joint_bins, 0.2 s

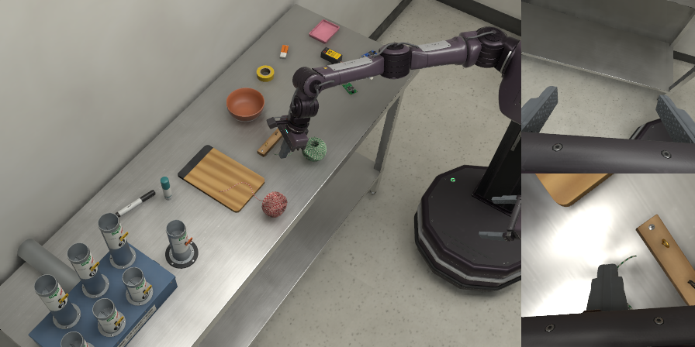R joints 90 45 -66 19 -78 -23 -92, 630 -593 899, 26 -15 -95, -50 -86 0, 0. L joints 68 48 -58 103 -65 17 -113, 505 33 955, 6 -77 -64, -98 -15 9, 110. Torso joints 630. Camera 1614 57 2485, -46 -34 -82, -59 81 -1

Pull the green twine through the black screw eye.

113 155 135 185 126 124 160 3 128 128 128 129 128 128 128 255 128
